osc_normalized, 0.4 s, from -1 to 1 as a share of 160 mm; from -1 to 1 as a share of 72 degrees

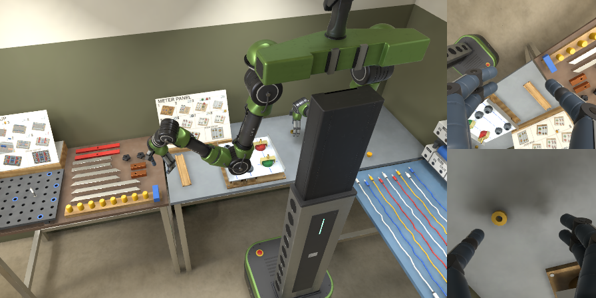R 571 -204 76, 0 0 -100, -96 28 0, 102, tips 0 -60 146, 12 59 147, -12 59 147. L 152 636 379, 0 0 -100, 67 74 0, 64, tips 0 41 145, 12 -40 146, -12 -40 146. Base. Camera -908 614 1423, 71 -17 -68, -25 -97 -2

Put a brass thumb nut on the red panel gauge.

[0.166, -0.039, 0.006, 0.000, 0.000, 0.000, -0.62, 0.000, 0.000, 0.000, 0.000, 0.000, 0.000, 0.000, 0.000, 0.000, -0.002, -0.002, 0.001, 0.000, 0.000, 0.000, -0.01, 0.000, 0.000, 0.000, 0.000, 0.000, 0.000, 0.000, 0.000, 0.000, 0.000, 0.000, 0.000]
